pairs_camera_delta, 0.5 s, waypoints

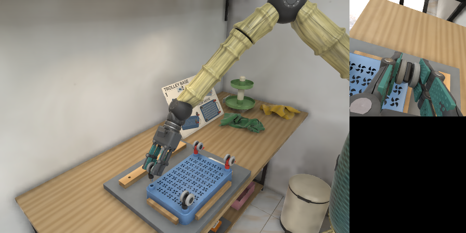R -76 182 845, -42 90 -9, -74 -29 60, 31. Camera 691, -2 -90 -44

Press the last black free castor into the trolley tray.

position x=+0 y=+10 z=+5 rotation rx=+0.5 ry=+0.4 rz=+0.2 grip=-31
